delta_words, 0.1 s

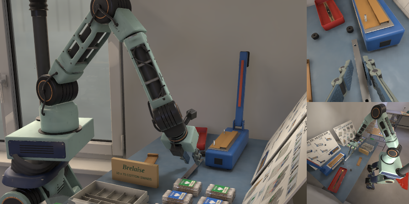R 123 416 1052, 31 70 64, 90 -1 -43, 26. Base. Camera 463, 0 20 98, 100 1 0

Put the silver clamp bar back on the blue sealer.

R right 1 down 13 away 3 tipaway 0 close 1 B500500500
